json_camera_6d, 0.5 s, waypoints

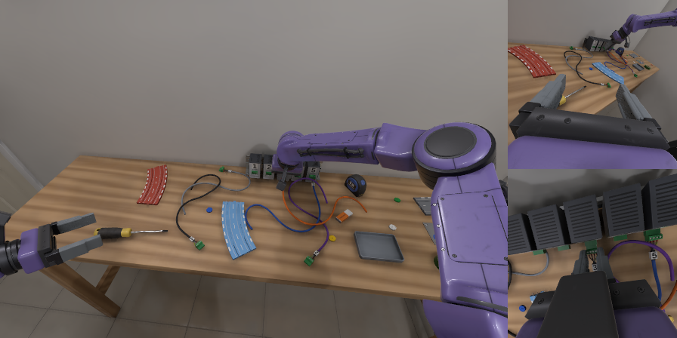R 107 26 797, 1 41 91, 99 10 -6, 19. L -398 150 542, 76 -24 60, 64 35 -68, 94. Base. Camera 1415, 0 -75 -67
{"right": {"position": [0.107, 0.026, 0.797], "rotation": [0.115, -0.908, 0.402, 0.993, 0.101, -0.057], "gripper": 0.019}, "left": {"position": [-0.398, 0.150, 0.542], "rotation": [0.047, -0.906, -0.421, 0.643, 0.350, -0.681], "gripper": 0.094}, "base": [0.000, 0.000, 0.000]}

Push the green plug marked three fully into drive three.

{"right": {"position": [0.109, 0.024, 0.810], "rotation": [0.115, -0.912, 0.394, 0.993, 0.101, -0.056], "gripper": 0.000}, "left": {"position": [-0.397, 0.149, 0.544], "rotation": [0.048, -0.907, -0.419, 0.643, 0.349, -0.682], "gripper": 0.094}, "base": [0.000, 0.000, 0.000]}
